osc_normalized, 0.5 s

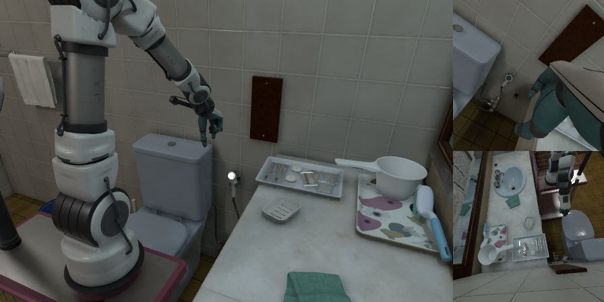R 755 -141 1008, -1 0 -100, 100 0 -1, 33, tips 15 14 124, 15 80 125, 6 44 74, -10 40 66. Camera -88 -554 1439, 82 34 -45, 38 -92 0

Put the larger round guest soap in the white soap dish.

[0.392, -0.620, -0.223, 0.000, 0.000, 0.000, 0.30, 0.000, 0.000, 0.000, 0.000, 0.000, 0.000, 0.000, 0.000, 0.000, 0.000, 0.000, 0.000]
